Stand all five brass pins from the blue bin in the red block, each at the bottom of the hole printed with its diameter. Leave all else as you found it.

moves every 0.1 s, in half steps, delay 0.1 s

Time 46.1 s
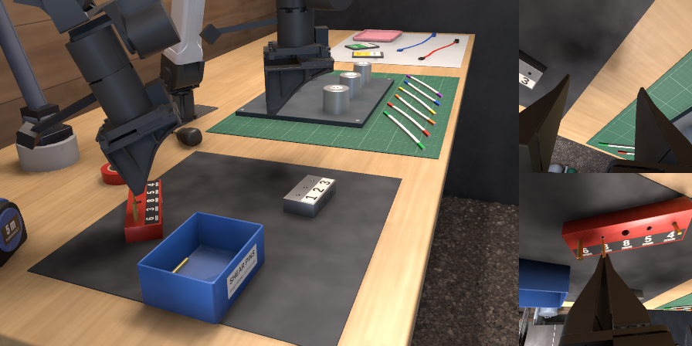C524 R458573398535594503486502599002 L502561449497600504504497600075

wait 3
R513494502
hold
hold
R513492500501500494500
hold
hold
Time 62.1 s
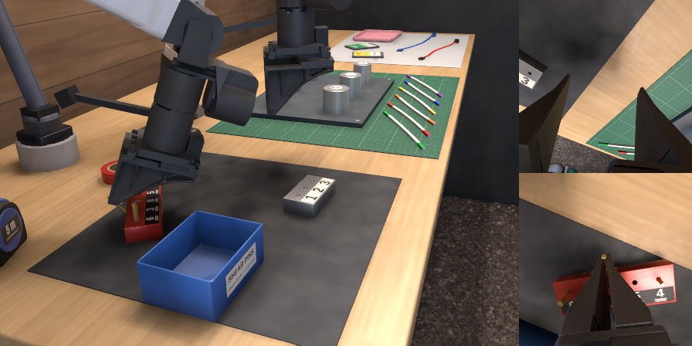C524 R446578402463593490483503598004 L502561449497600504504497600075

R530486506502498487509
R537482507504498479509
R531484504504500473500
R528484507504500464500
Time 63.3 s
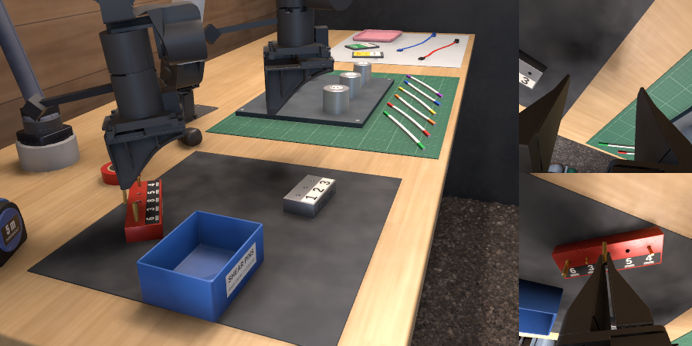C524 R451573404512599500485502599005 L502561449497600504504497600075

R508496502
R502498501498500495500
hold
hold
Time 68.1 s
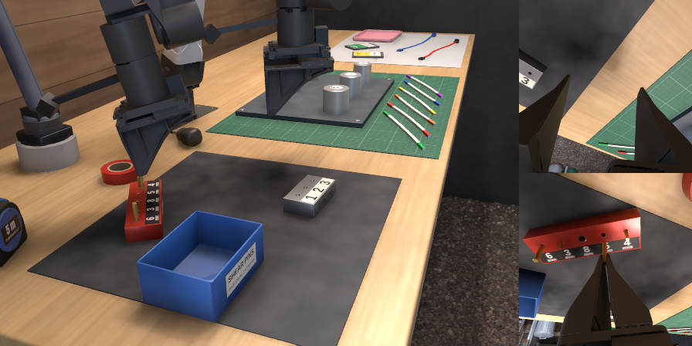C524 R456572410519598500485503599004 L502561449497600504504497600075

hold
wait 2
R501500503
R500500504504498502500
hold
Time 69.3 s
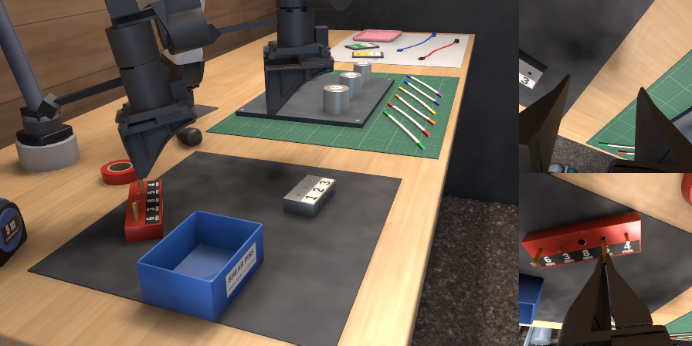C524 R456573411517599500484502599004 L502561449497600504504497600075

R496526498497500510500
R496528498
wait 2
R500504500500500500500
R504484502501500494500
R504480500502500492500
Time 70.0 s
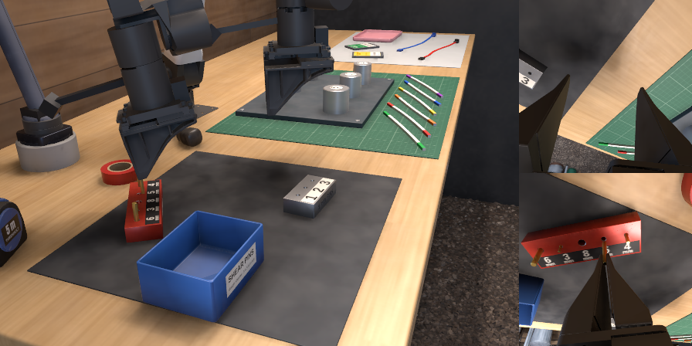C524 R456573411516599500484503599004 L502561449497600504504497600075

R504480500
hold
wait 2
R501504498499500502500
R498520499498500508500
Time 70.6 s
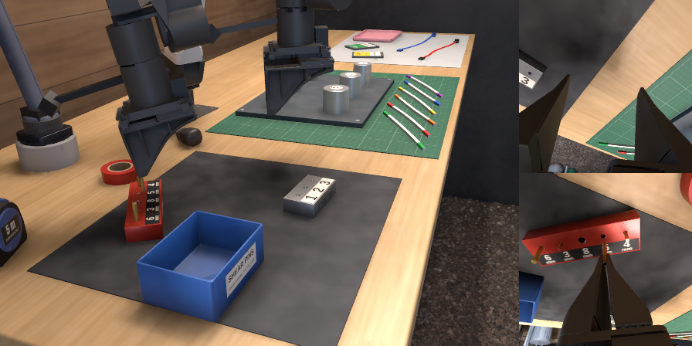C524 R456572411517599501484502599004 L502561449497600504504497600075

R496528500497500510500
R496526498497500510500
R496526498
hold
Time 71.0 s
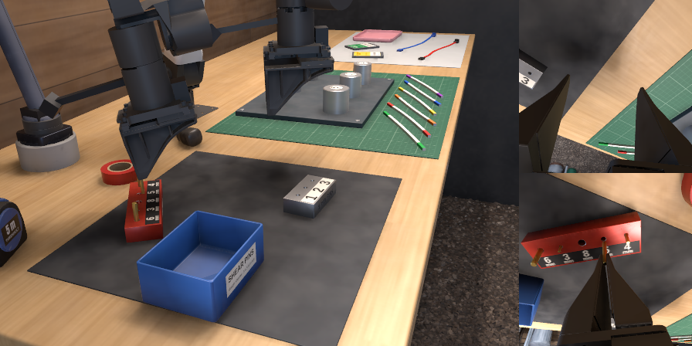C524 R456574411515599500484502599004 L502561449497600504504497600075

hold
R500502500500500500500
R504482502501500494500
R504480500502500492500
R504480500
hold
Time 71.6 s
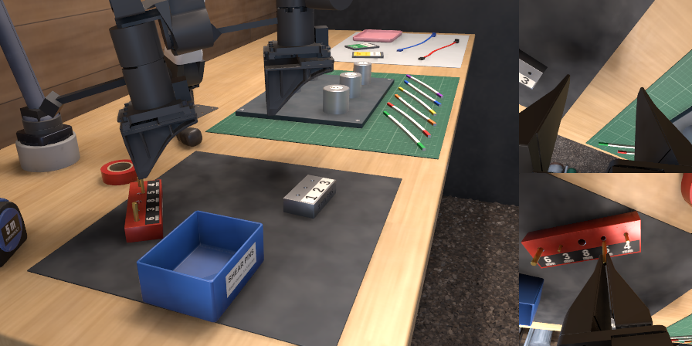C524 R456573411516599500484503599004 L502561449497600504504497600075

hold
hold
R500504500499500502500
R496520498498500508500
R495528497497500510500
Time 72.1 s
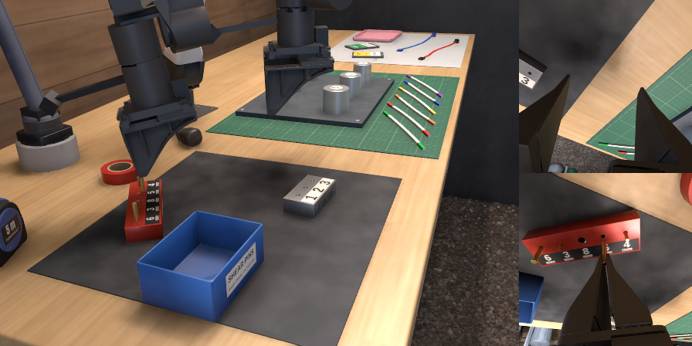C524 R456573411515599500484502599004 L502561449497600504504497600075

R496526500497500510500
hold
hold
R500502500500500500500
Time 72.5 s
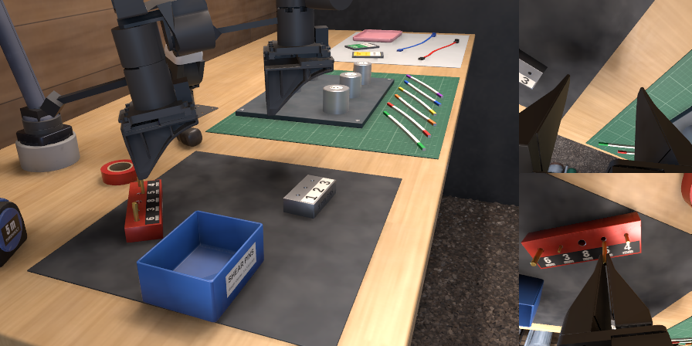C524 R456573411514599499483503599004 L502561449497600504504497600075

R506484501501500494500
R506480501502500492500
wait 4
R500502500499500502500
R496518498498500508500
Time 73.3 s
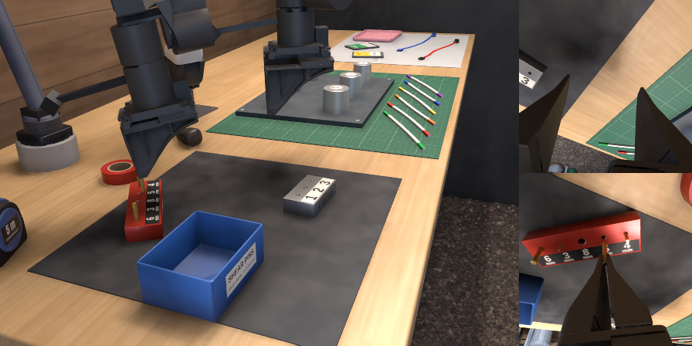C524 R456573411515599500484503599004 L502561449497600504504497600075

R496524498497500510500
R496526500497500510500
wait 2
R500502500500500500500
R505482503503500495500
R506480501504500493500
R505480503
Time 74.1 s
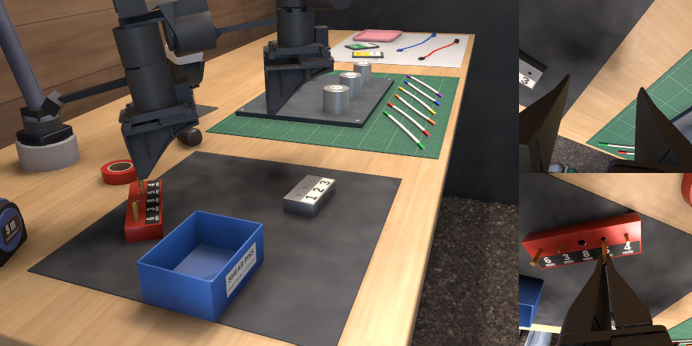C524 R456573411513599500484503599004 L502561449497600504504497600075

hold
R505482503
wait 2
R502502501499500502500
R497518501498500508500
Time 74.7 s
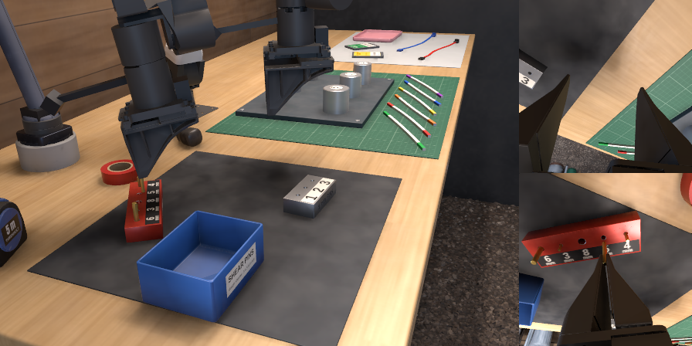C524 R456573411514599500484503599004 L502561449497600504504497600075

R496524500497500510500
R496526500497500510500
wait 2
R500502500500500500500
R504482500501500494500
R501478503
R498478499
hold
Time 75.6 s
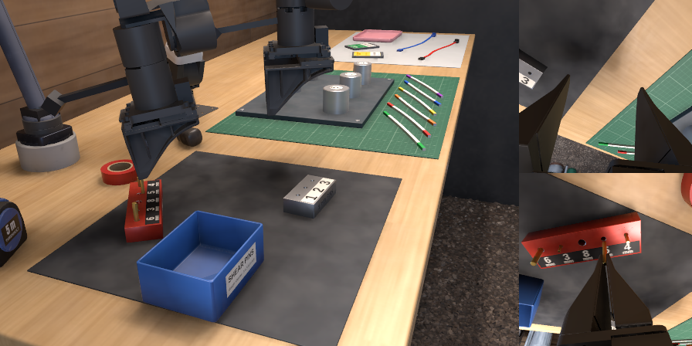C524 R456573411513599499483503599004 L502561449497600504504497600075

hold
R500488500
hold
R500492500501500498500
R500508500499500502500
R497524501498500508500
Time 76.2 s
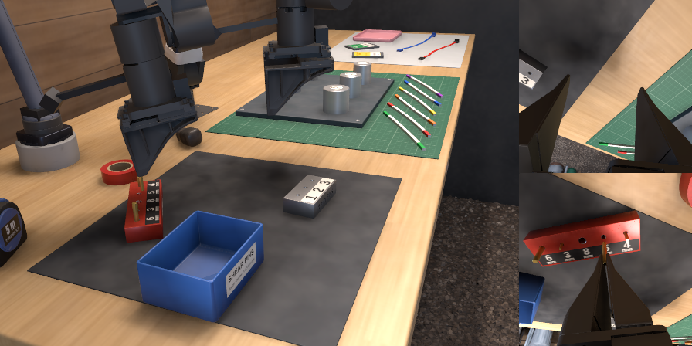C524 R456572411514599500484503599004 L502561449497600504504497600075

R498530499497500510500
R497528501497500510500
R498526499
R497526501
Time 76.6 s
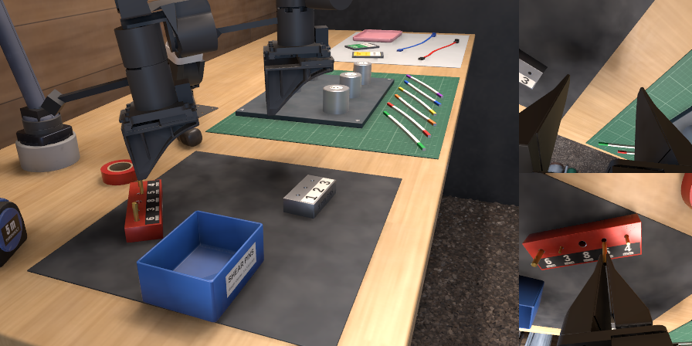C524 R456574411511599499484503599004 L502561449497600504504497600075

hold
hold
R502504501500500500500
R505484503502500492500
R506480501
R506482501
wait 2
R502502501500500500500
R500518500499500506500
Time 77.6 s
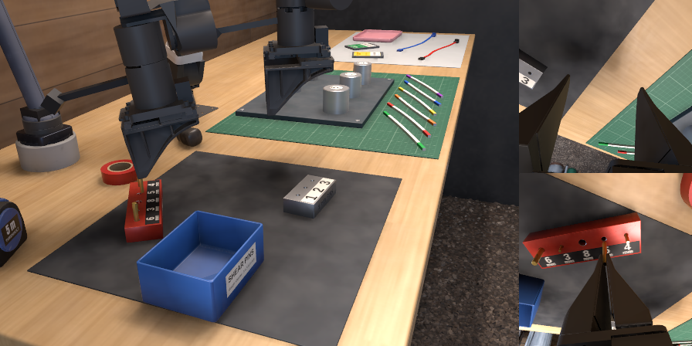C524 R456573411512599499483503599004 L502561449497600504504497600075

R500526500498500508500
R499526502498500508500
hold
R499528502
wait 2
R502504501500500500500
R505484503503500495500
R501480503
R496480504504500497500
R496480503
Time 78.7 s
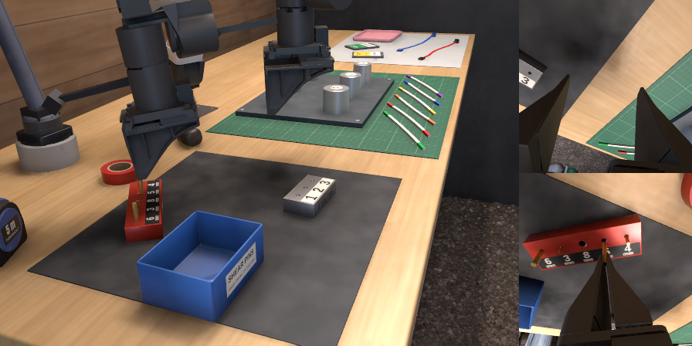C524 R455573411511599499483503599004 L502561449497600504504497600075

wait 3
R498490504503500499500
R497492501
hold
hold
R495494502500500500500
R494494499
hold
R493494501502500501500
hold
hold
R494494499499500502500
R492494498
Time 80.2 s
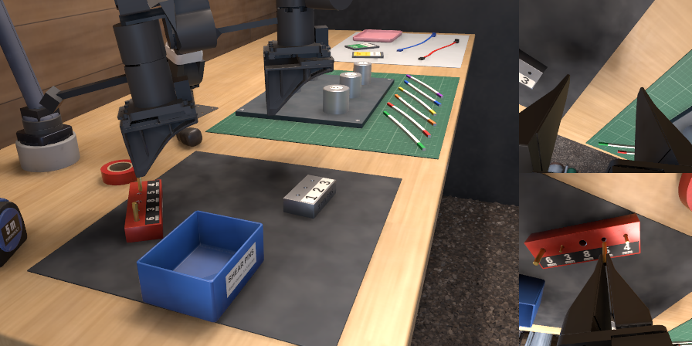C524 R455572411511599499484503599004 L502561449497600504504497600075

hold
hold
R496506498500500504500
R498514499499500506500
R496520500498500508500
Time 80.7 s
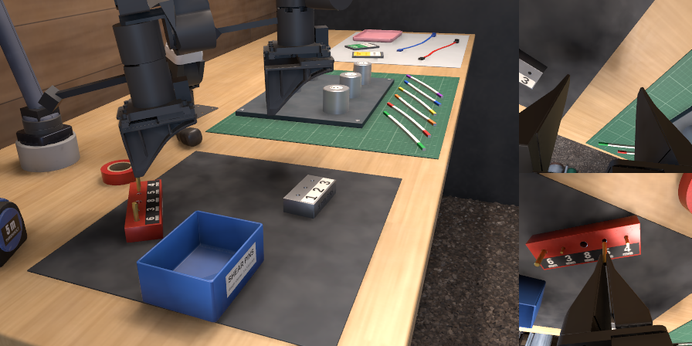C524 R455573410510599499484503599004 L502561449497600504504497600075

R496520500498500508500
R496516498
hold
R496510500
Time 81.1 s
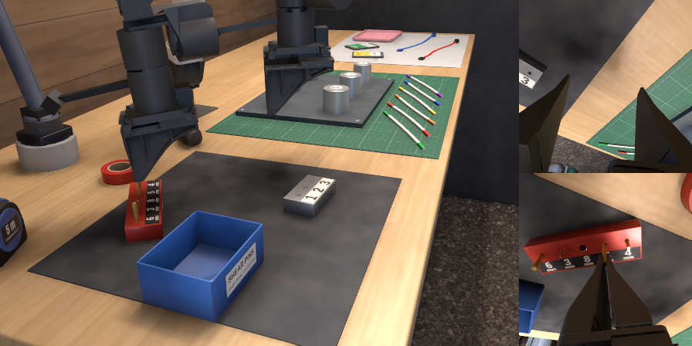C524 R455575410508600498484503599004 L502561449497600503504497600075

hold
R496510498500500504508
R492512498
R490518497499500502500
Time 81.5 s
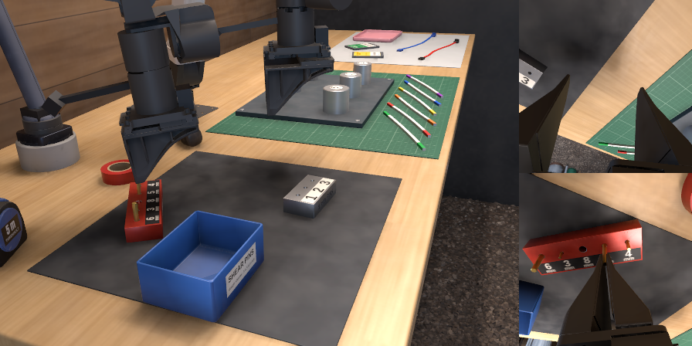C524 R455575411508600498484503599004 L502561449497600503504497600075

R488528496498500504500
R487530496498500508500
R488522496
hold
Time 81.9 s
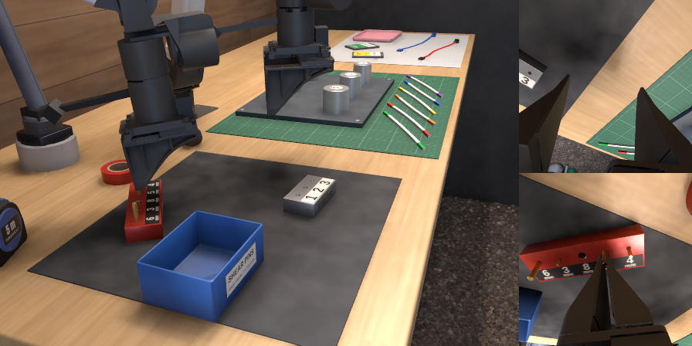C524 R454577410508600498484503599004 L502561449497600503504497600075

R489518495
hold
R487518498498500508510
R487518498498500508509
R489518495
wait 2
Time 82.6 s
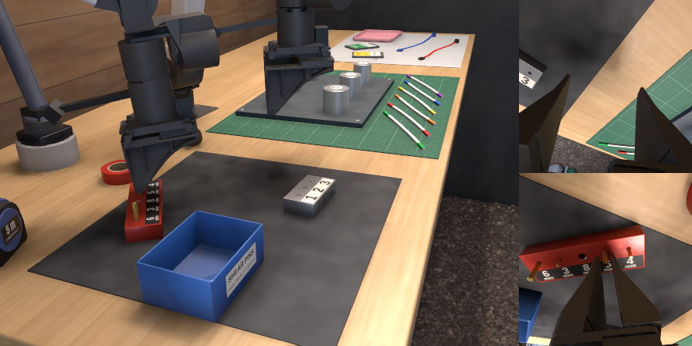C524 R454578410508600498484503599013 L502561449497600503504497600075

hold
R496466500501500494500
R503424495501502485500
R514410467497510479500
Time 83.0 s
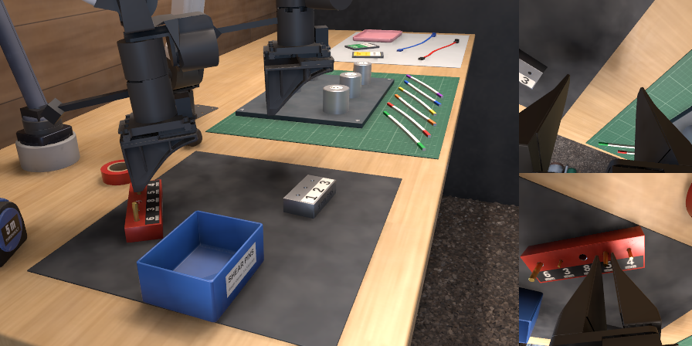C524 R454576410509600498484503599013 L502561449497600503504497600075

R530428439493518479504
R537464411488526487500
R541494400485528495500
R540506397483528498500
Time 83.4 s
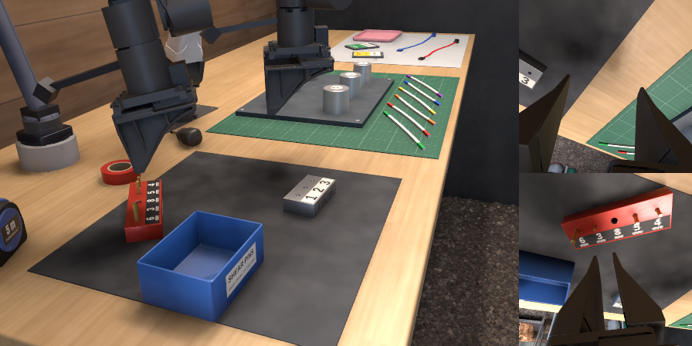C524 R460566395518598490499511599017 L502561449497600503504497600075

R537510400485528499500
R533508398484530501500
R531508397483530503500
R533508398485530504500
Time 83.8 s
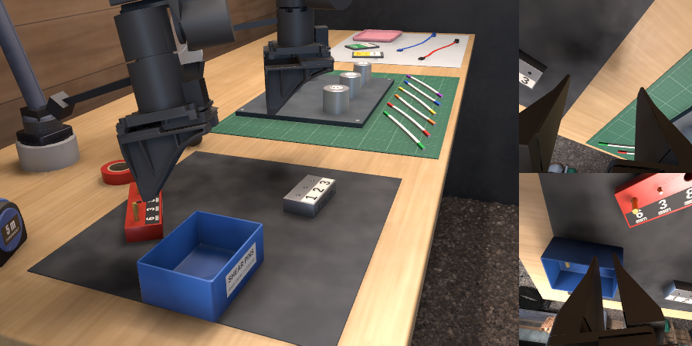C524 R466567379516596478516519597017 L502561449497600503504497600075

R531508402486528502500
R523508418487524503500
R514506440489518504500
R508506466
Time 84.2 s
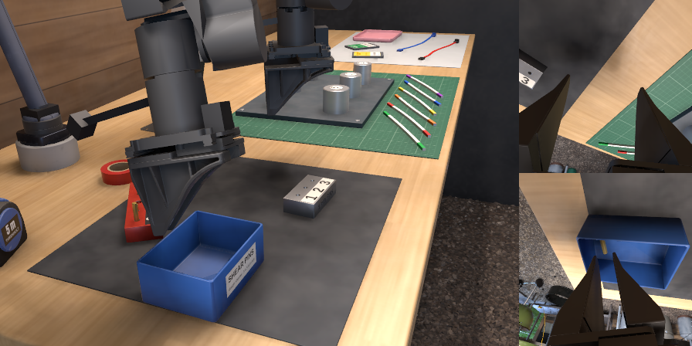C524 R472568363511594468532527591017 L502561449497600503504497600075

R502504483
hold
hold
R501530485
R502556479498500504500
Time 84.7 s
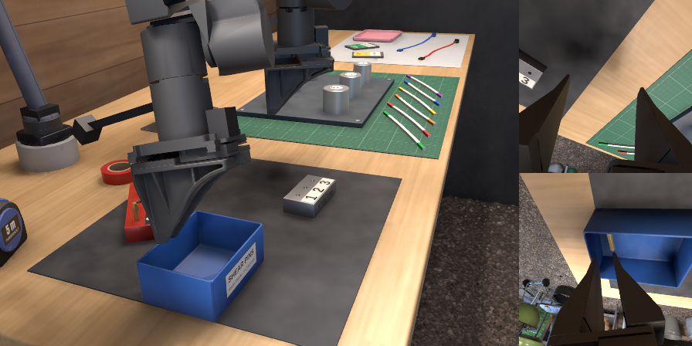C524 R473569360510594467534528590017 L502561449497600503504497600075

R499570479
R495566488
R495552493
R495540493
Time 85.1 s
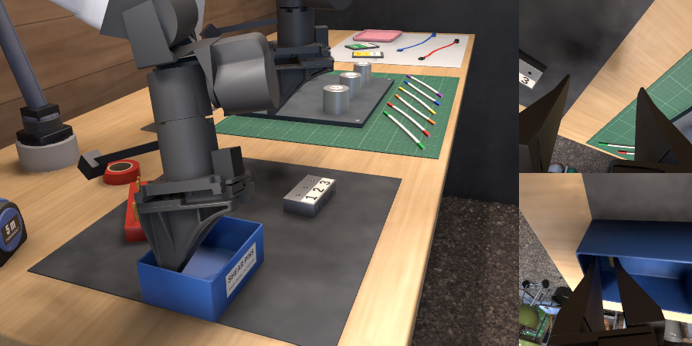C524 R473579358510594466533529590017 L502561449497600503504497600075

R495528493
hold
hold
hold
R496518491
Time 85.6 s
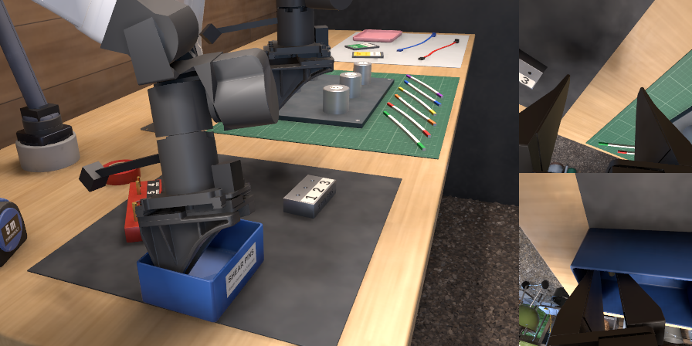C524 R473581358510594466533529590017 L502561449497600503504497600075

R496522489497500505500
R493528492498500508500
R492530494498500508500
R494530495500500509500
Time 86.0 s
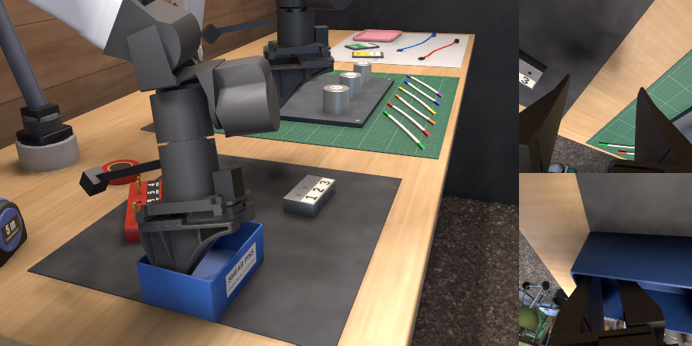C524 R473583357509594466533530590017 L502561449497600503504497600075

R492532494500500509483
R491534496
hold
R489532495
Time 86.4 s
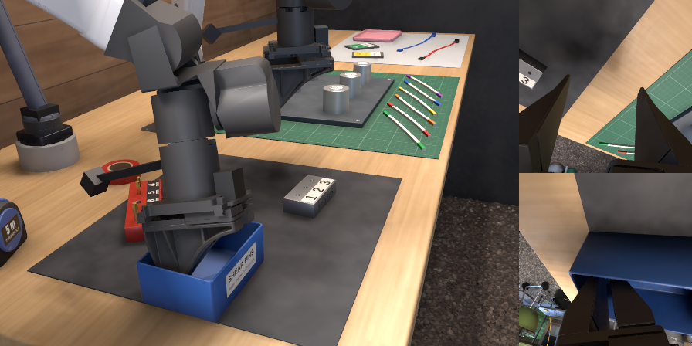C524 R473583357509594466533529590006 L502561449497600503504497600075

hold
hold
R497486496503500504509
R500440500506496501509
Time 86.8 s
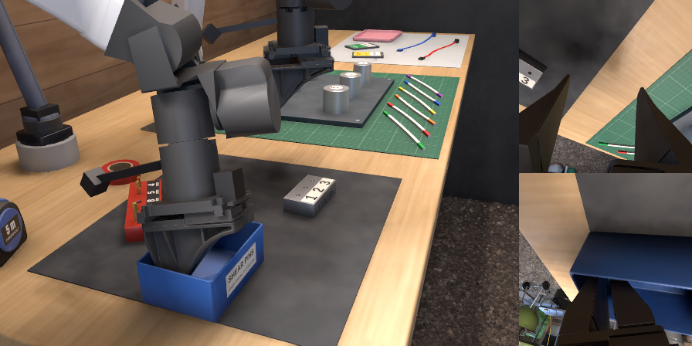C524 R473583357509594466533530590006 L502561449497600503504497600075

R497416505515490505509
R493414514523486512509
R474420543523482516509
R451440572521480520509
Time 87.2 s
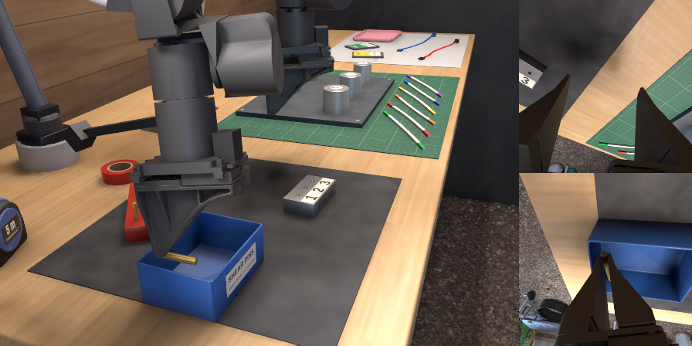C524 R471569360503597477524521595007 L502561449497600503504497600075

R429462590519480525509
R427468598514480525509
R426472599513480524509
R426476595512482521509
